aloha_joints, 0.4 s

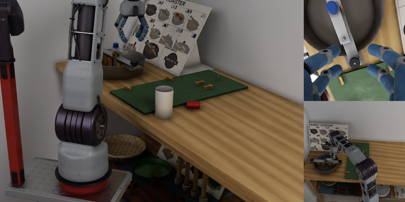R joints 1 9 91 4 73 55, 833 6 169, 12 7 -99, 54 -84 1, 41, tips 18 -29 147, 18 29 147, -18 29 147, -18 -29 147. Torso joints 173. Camera -901 -531 656, 89 23 -38, 26 -97 2
[0.025, 0.160, 1.592, 0.077, 1.268, 0.958, 0.33, 0.018, -0.029, 0.147, 0.018, 0.029, 0.147, -0.018, 0.029, 0.147, -0.018, -0.029, 0.147, 0.173]

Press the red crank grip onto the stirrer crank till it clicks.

[0.286, 0.171, 1.612, 0.174, 1.520, 0.371, 0.32, 0.018, -0.029, 0.146, 0.018, 0.029, 0.147, -0.018, 0.028, 0.147, -0.018, -0.028, 0.147, 0.173]
